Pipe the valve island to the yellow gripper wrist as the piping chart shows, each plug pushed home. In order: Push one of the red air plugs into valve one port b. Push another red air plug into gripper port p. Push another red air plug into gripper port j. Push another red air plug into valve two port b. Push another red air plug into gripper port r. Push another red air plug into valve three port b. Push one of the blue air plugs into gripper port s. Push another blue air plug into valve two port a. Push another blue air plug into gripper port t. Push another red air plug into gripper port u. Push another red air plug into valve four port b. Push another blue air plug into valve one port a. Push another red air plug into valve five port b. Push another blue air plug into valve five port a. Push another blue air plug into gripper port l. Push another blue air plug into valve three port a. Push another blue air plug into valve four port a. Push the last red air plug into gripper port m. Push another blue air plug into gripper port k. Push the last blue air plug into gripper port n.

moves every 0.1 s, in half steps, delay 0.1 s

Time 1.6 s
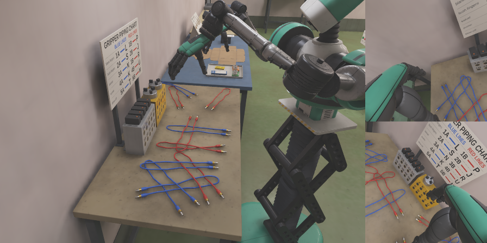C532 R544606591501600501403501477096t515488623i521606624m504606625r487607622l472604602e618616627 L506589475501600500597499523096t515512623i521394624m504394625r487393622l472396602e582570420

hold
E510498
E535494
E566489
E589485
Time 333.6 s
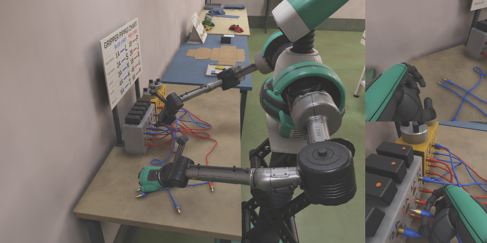C532 R471680531448585493523522595002t518534606i520557608m507546562r490543555l477542550e556630561 L480660416511587548597500478013t518473606i517433608m506457574r490460566l478461559e568590350

R498494500497500486500
R496496501495500487500
R492496502
R489498504500502498500
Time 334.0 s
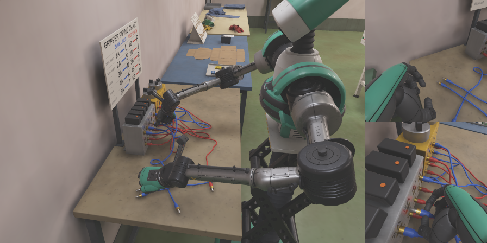C532 R470680531455589491525522594002t518534606i520557608m507546562r490543555l477542550e554628560 L480660416511587548598500478013t518473606i517433608m506457574r490460566l478461559e568590350

R490498502503506505500
R492498502504510509500
R492498500502508508500t502512494i501488492m500499501
R492498502501504506500t503514492i502486490
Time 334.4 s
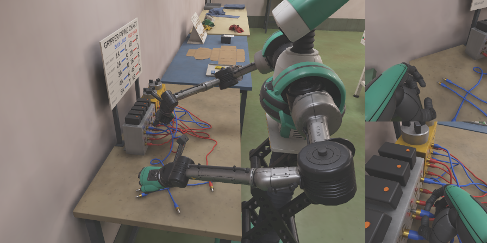C532 R468679532451587495529522593002t518534606i520557608m507546562r490543555l477542550e554629558 L480660416511587548597500478013t518473606i517433608m506457574r490460566l478461559e568590350

R492498502t503516491i502484489
Rt503518489i502482487
Rt504520488i505481487
Rt504521487i505480485
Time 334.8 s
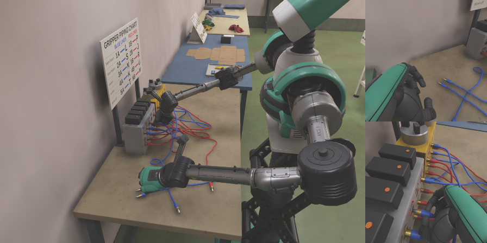C532 R468679532450586495529522593001t517534606i518557608m507545563r490543555l477542550e553629557 L480660416511587548597500478013t518473606i517433608m506457574r490460566l478461559e568590350

hold
R495496503500502500500
R490494502
R484494503500502500500
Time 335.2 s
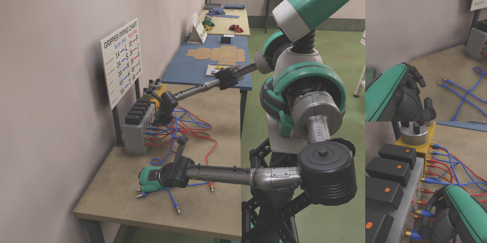C532 R468679532450586496530522593001t517535606i518557608m507545563r490543555l477542550e553629557 L480660416511587548597500478013t518473606i517433608m506457574r490460566l478461559e568590350

R478494504500502500500
R471496506500504502500
R465496509500504502500
R469496506
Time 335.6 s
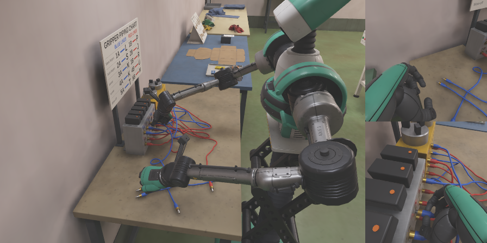C532 R466679532450587497532521592001t514536605i518558608m507545563r490543555l477542550e551628554 L481660416511587548597500478013t518473606i517433608m506457574r490460566l478461559e568590350

Rt506520488i505479485
R488494502
R500494500500496502500
R504496499500494500500
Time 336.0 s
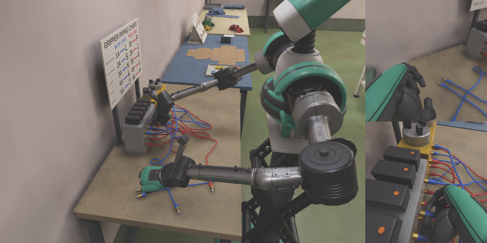C532 R465679532449586496530522593001t515536605i518558609m507545563r490543555l477542550e552628555 L480660416511587548598500478013t518473606i517433608m506457574r490460566l478461559e568590350

R506496499
R506494499500498500500
hold
hold
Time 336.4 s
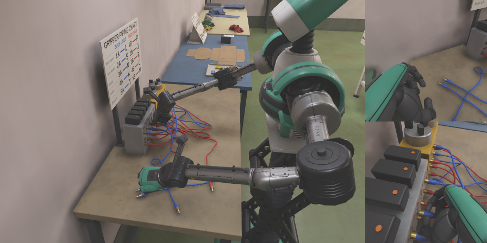C532 R465679532450586496529521593001t516535606i518558609m507545563r490543555l477542550e552628556 L480660416511587548598500478013t518473606i517433608m506457574r490460566l478461559e568590350

R502498500t503516491i504484489
R500498500t501506497i501494497
Rt500499500i500501500
R502500500502498500500t500498500
R512502498507494505500t500498500i500502500
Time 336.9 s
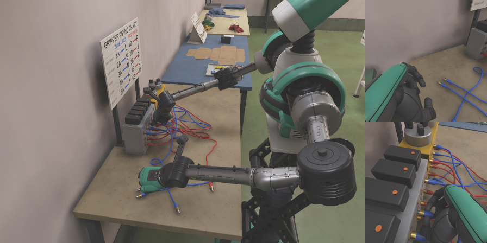C532 R465679532450586496528521594003t515534606i518559609m507545563r490543555l477542550e552628556 L480660416511587548597500478013t518473606i517433608m506457574r490460566l478461559e568590350

R520504496513488512500t500497500i500502499e518506527
R526506497513484516500t500496500i499503499
R524504497513484516500
R516502497508490511500i500503500m500500501r500499501l500500501
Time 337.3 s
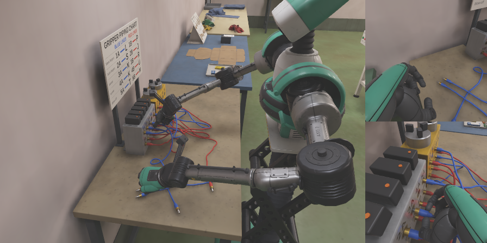C532 R469680532443582497518516597008t515531606i518562608m507545563r490543555l477542550e557630562 L480660416511587548597500478013t518473606i517433608m506457574r490460566l478461559e568590350

R506502499t501501500i500501500m500499505r500498504l501499503
Rt502502500m500499506r500497505l501497504
Ri501496499m500499510r500498510l502498508
Rt501505500i500494499
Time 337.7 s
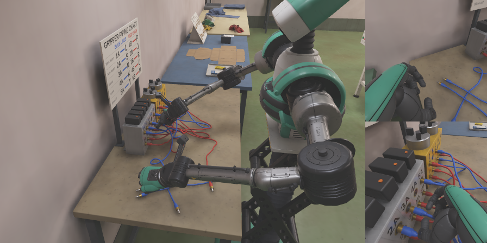C532 R470680531440580498515514598007t517531606i518563608m507543569r490540561l478539555e558630563 L480660416511587548597500478013t518473606i517433608m506457574r490460566l478461559e568590350

Rr500500505
Ri500495500
Ri500495500
Rt500497500
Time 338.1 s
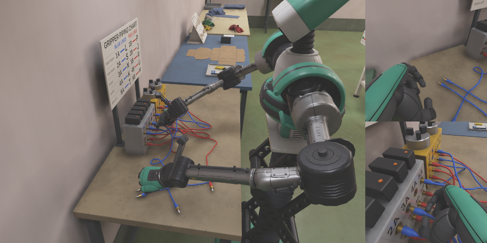C532 R470680531440580498515514598000t517535606i518557608m507543574r490540566l479539559e558630563 L480660416511587548597500478013t518473606i517433608m506457574r490460566l478461559e568590350

Rt500498500i500499500
Rt501508496i502492495m500500499r500500498l500500499
Rt502517491i503485490m500500497r500500497l500500497
Rt503522487i504481486
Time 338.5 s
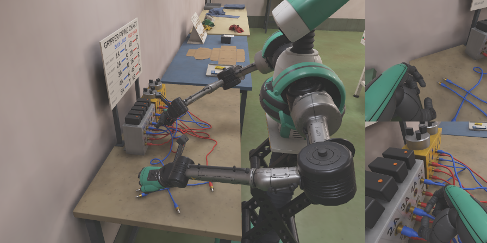C532 R470680531440580498515514598000t517535605i519554607m507543573r490540565l479539559e558630563 L480660416511587548597500478013t518473606i517433608m506457574r490460566l478461559e568590350

Ri504481486m500500497r500500497l501500497
Rt502517491i503484489m500500497r500500497l501501498
R498498500t502512494i502488493m500500497l501501498
Rt502509496i502490495m500500497r500500497l500500498
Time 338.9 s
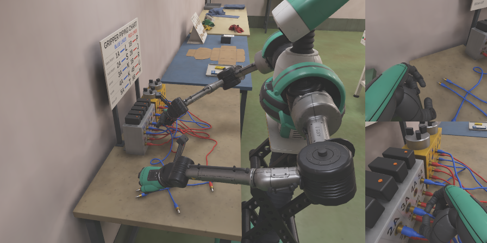C532 R470680531440580498515514598000t517537605i519554607m507544570r490540561l479540555e558630563 L480660416511587548597500478013t518473606i517433608m506457574r490460566l478461559e568590350

Rt502510495i502489494m500500497l500500498
Rt502513494i502487492m500500497r500501497l500500498
Rt502515492i503485490m500500497l500501498
R494498501t503517490i504483488m500500497r500501498
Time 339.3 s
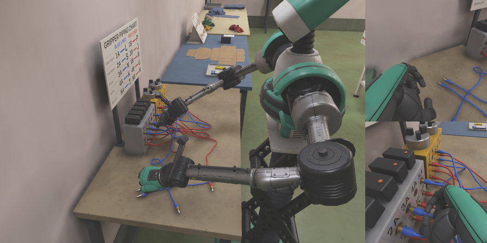C532 R471680531440580498515514598000t517537606i519554608m507544566r490540558l479540553e558630563 L480660416511587548597500478013t518473606i517433608m506457574r490460566l478461559e568590350

R490498502t503519488i504481486r500501498l500501499
R484496503t504521487i505480485m500501498l500501499
R476498505i505480485r500501499
R471498506r499502499
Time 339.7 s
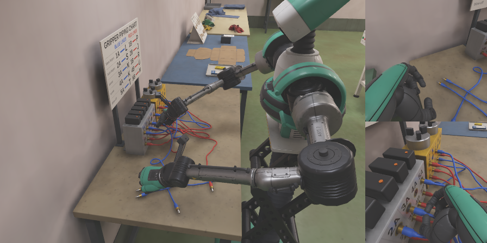C532 R470680532441580498515514598000t517537605i519554608m507545563r490542556l478542551e557630562 L481660416511587548597500478013t518473606i517433608m506457574r490460566l478461559e568590350

R467496507
R472496504
hold
R482494502
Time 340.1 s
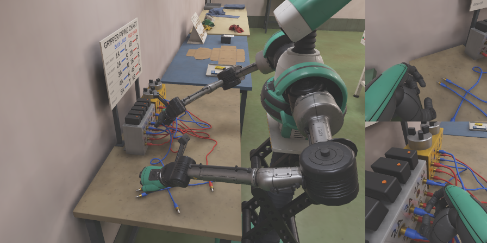C532 R469680532441580498515514598000t517537605i519554607m507545563r490543556l478542551e556630561 L481660416511587548597500478013t518473606i517433608m506457574r490460566l478461559e568590350

R492494500
R496496499
R498496498
R498496498
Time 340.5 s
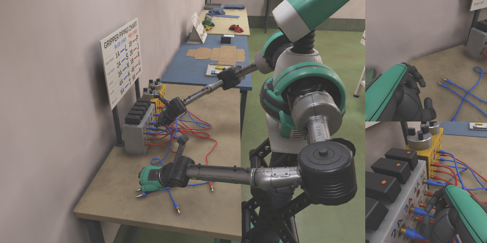C532 R469680532440580498515514598000t517537605i519554608m507545563r490543556l478542551e557630562 L480660416511587548598500478013t518473606i517433608m506457574r490460566l478461559e568590350

hold
hold
hold
Rt503518489i504482487m500500501r500500501 L499502496500492500500
Rt502508495i502493494m500499505r500499502l501498502 L498504490500480500500
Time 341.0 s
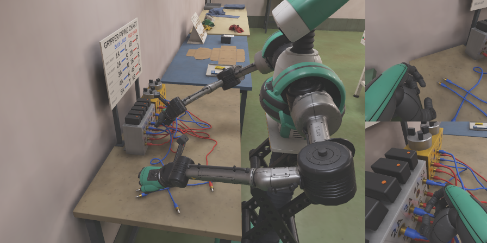C532 R469680532440580498515514598000t517537605i519554608m507545563r490543556l478542551e557630562 L480661416509587548598500482013t518473606i517433608m506457574r490460566l478461559e568590350

Rt501496500i499507499m499499509r500498505l500499504 L497508484500468500500
R500496498t500491500i498512500m499501508r500498508l501498505 L494508483500458500500
R504492499500498500500t500490501i498513500m500500506l500499504 L494510481500452500500
R512490500500496498500t500492502r500499505 L494510481502450500500
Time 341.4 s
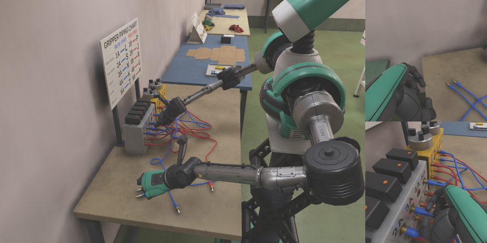C532 R469679531440580497514514598012t517529606i517567607m506544573r490541564l478539556e557630562 L478663412494587549599499513013t518473606i517433608m506457574r490460566l478461559e571589350

R524482497499492496500t500497501i499502500r500500502l500500502e509490525 L494510479502448500500
R540468494501486494500i500499500m500500501 L491510477500442500500
R553458498501478494500r500500501l501500502 L491508477500440502500
R558454507501468494500 L491510477500438502500
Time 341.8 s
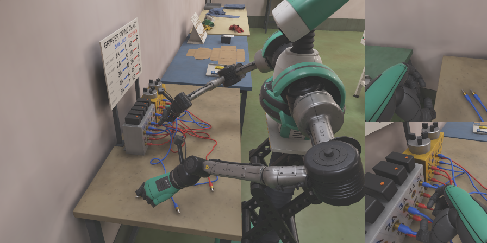C532 R477673530443582491505514599013t517527606i517567607m506544574r490540566l478539558e561628570 L476665408477587544588499547013t518473606i517433608m506457574r490460566l478461559e571590350

R556458525503460493500 L491512477500438500500
R550466545505452493500l500500501 L491512477500440500500
R543472561505446495500e586442593 L491512477500440500500
R540474567505442497500e597430589 L492514479500438498500
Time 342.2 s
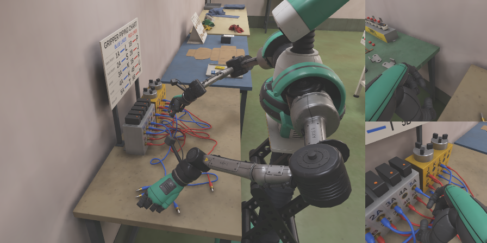C532 R489665540454585474467511594013t517527606i517567607m506544574r490540566l479539559e575620588 L473667401458586528555500583013t518473606i517433608m506457574r490460566l478461559e563593352

R540476567508442498500e605428575 L492514479500438498500
R538480568508442500500e608424560 L491514477500440498500
R539482570506440501500 L489512476500440498500
R539488570504440501500 L489514478500438498500
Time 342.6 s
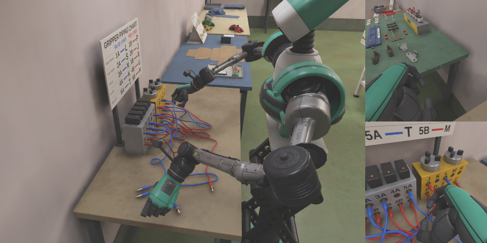C532 R497661552466587463435507576013t517527606i517567607m506544574r490540566l478539560e597604601 L471670396451586510520499598013t518473606i517433608m506457574r490460566l478461559e552598357

R538494568503442504500 L492514479500440498500e444520538
R536498566503446504500 L492512481500446498500e450514537
R533498561501450504500 L493510483500454498500
R527496554501456506500 L494506489500468498500
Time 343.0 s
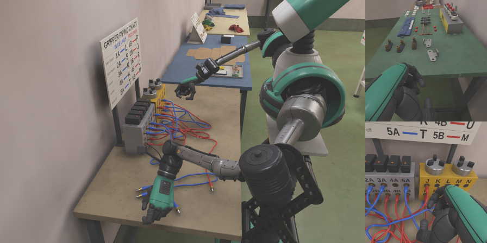C532 R505661565482587454410504544013t517527606i517567607m506544574r490540566l478539560e613593603 L470672391451586490480500598013t518473606i517433608m506457574r490460566l478461559e542602365

R524498548501462506500 L496504493500478498500
R521498543501466504500 L499502494500486500500e496518509
R517498535501470504500
R513498522501478504500 L502502498
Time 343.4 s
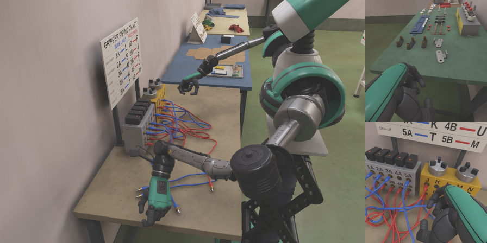C532 R510661574490587452402501521013t517527606i517567607m506544574r490540566l478539560e617589603 L469673390453587485469500595013t518473606i517433608m506457574r490460566l478461559e540604367

R506498509 L500500500500500500500
hold
R500500500
hold
hold
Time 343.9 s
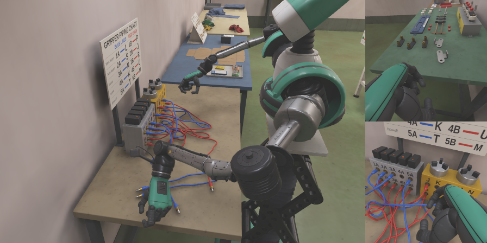C532 R511661575492587451401500516013t517527606i517567607m506544574r490540566l478539560e617589603 L469673390453587485469500595013t518473606i517433608m506457574r490460566l478461559e540604367

B500499500
B500493500
B500484500
B500475500
B500467500
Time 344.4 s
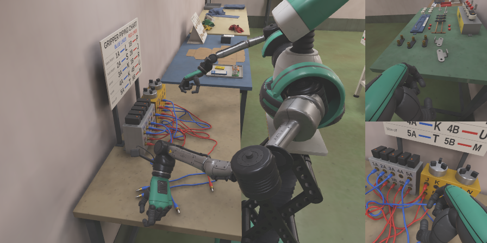C532 R512660580492587452401500516013t517527606i517567607m506544574r490540566l478539560e618589609 L470673395453587485469499595013t518473606i517433608m506457574r490460566l478461559e541604373

L502496508 B500459500
B500453500
L500498502 B500450500
B500447500
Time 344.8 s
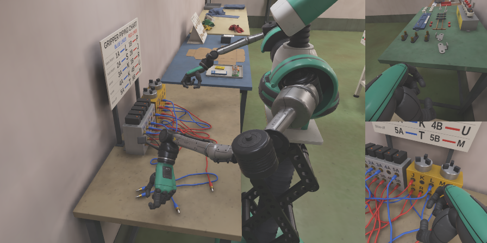C532 R515661600492587451401500516013t517527606i517567607m506544574r490540566l478539560e622589627 L474673415453587485469500595013t518473606i517433608m506457574r490460566l478461559e545604392

B500446500
B500447500
B500450500
B501454500
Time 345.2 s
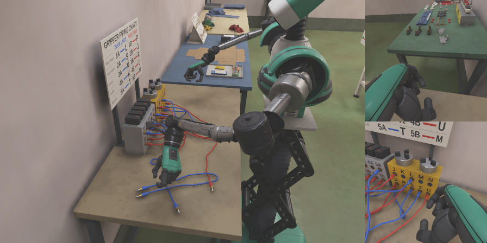C532 R519661620492587451401500516013t517527606i517567607m506544574r490540566l478539560e626589649 L478673434452587485469500595013t518473606i517433608m506457574r490460566l478461559e549604414

B501460500
B500468500
B500477500
B500486500
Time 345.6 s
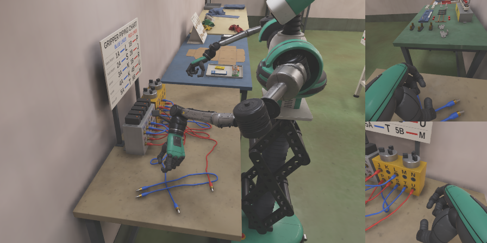C532 R522661637492587451401500516013t517527606i517567607m506544574r490540566l478539560e629589663 L481673451452587484469500595013t518473606i517433608m506457574r490460566l478461559e552604427

hold
hold
hold
hold
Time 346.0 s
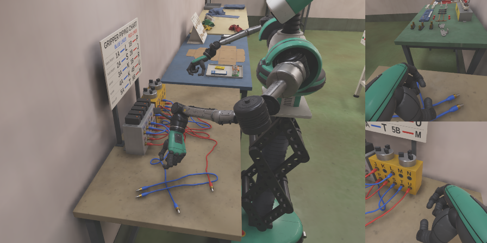C532 R522660637492587451401500516013t517527606i517567607m506544574r490540566l478539560e629589665 L481673451453587485469500595013t518473606i517433608m506457574r490460566l478461559e552604429

hold
L487506507501500496500
L469518506502500491500
L443534509505500485500
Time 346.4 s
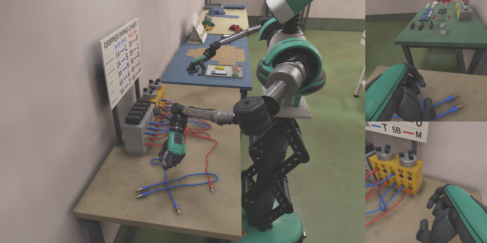C532 R523661637492587451401500516013t517527606i517567607m506544574r490540566l478539560e629589665 L479674452454588485469500595013t518473606i517433608m506457574r490460566l478461559e550606431

L425546513506500480500
L427554515505500483500
L444558513504500487500
L469560508502502491500
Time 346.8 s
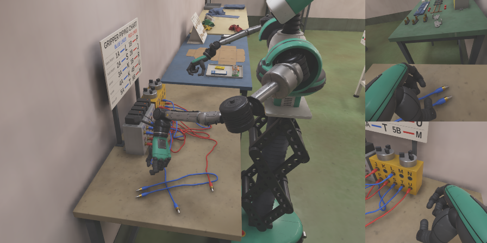C532 R522661637492587451401500516013t517527606i517567607m506544574r490540566l478539560e629589664 L465685454466593488469500595013t518473606i517433608m506457574r490460566l478461559e540612445

L488556502
L498544498e496512519
L502530500
hold
